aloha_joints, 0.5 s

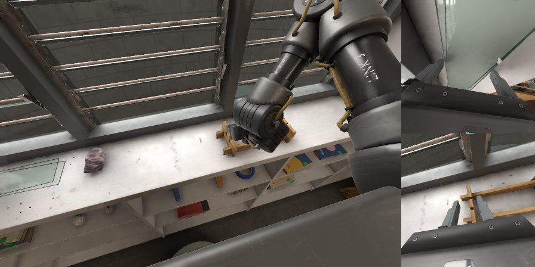R joints 112 16 -145 144 -71 -64 39, 487 -254 143, 74 1 -67, 1 -100 0, 40. L joints 86 41 -136 39 -58 4 -170, 567 708 21, -1 50 -87, -100 -2 0, 108. Torso joints 922. Base. Camera 124 -20 612, 61 -17 -78, -27 -96 0
[1.507, 0.713, -2.381, 0.673, -1.017, 0.077, -2.964, 0.98, 1.949, 0.288, -2.525, 2.509, -1.243, -1.121, 0.673, 0.36, 0.922, 0.000, 0.000, 0.000]

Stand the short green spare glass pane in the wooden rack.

[1.507, 0.715, -2.381, 0.674, -1.017, 0.077, -2.965, 0.63, 1.949, 0.284, -2.527, 2.509, -1.243, -1.121, 0.678, 0.36, 0.922, 0.000, 0.000, 0.000]
